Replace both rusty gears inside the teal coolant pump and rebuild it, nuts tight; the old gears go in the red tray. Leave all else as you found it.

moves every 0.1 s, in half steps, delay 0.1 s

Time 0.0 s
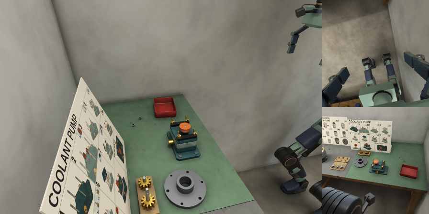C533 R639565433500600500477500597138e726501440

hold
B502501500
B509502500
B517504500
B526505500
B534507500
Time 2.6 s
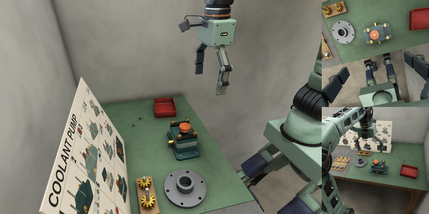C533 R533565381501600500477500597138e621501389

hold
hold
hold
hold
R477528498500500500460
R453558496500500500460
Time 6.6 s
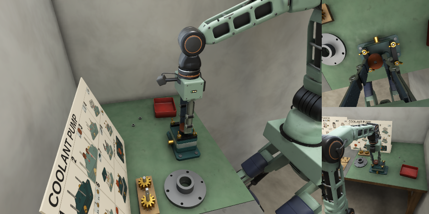C533 R518603381500600500478500598038e602506383

R494426498
R465470492
R431526486
R413564482
R415572482
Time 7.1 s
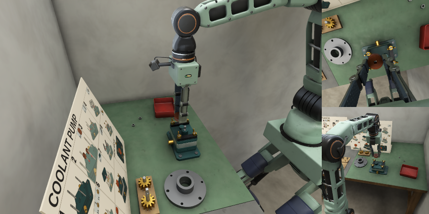C533 R510593379500600500478500598038e597508382

R417574483
R417578483
R424580486
R436580488
R462570493
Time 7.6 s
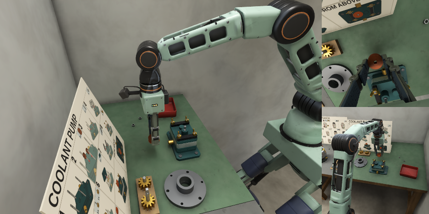C533 R488613375501600501478500598038e573524377

R488556498
R500536500
R500522500
R500510500
hold
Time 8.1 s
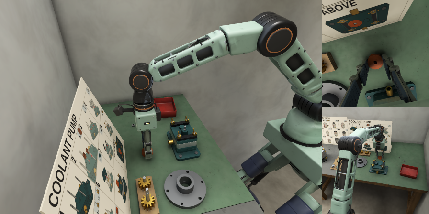C533 R484626374500600500478500598038e567530376

hold
R499502502498500499514
hold
R500502500500500500500
R501500498
hold
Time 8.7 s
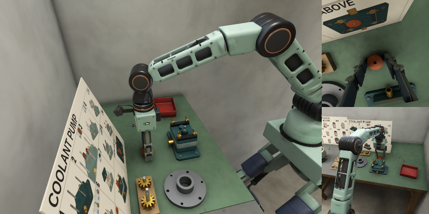C533 R483627374500600500478500598051e567530377

hold
hold
hold
R500486500
R502468501500506500468
R508436501500536500500
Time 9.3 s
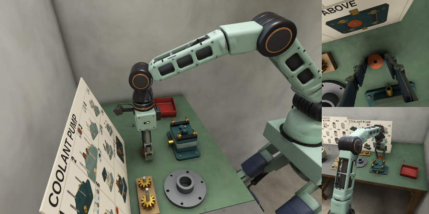C533 R484624374500600500479500598052e567530377

R521410501500566500500
R545400504500580500500
R573410505500582500500
R597432507501584498500
R614454509501584498500
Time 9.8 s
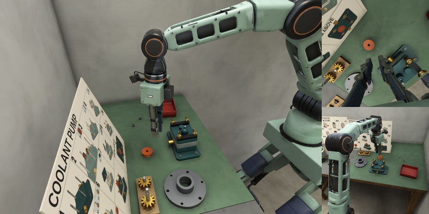C533 R496602375499600500542500591020e580518375

R620474509501582498500
R616490510499582497500
R591516507499582497500
R560534505501578498500
R527528501501548498500
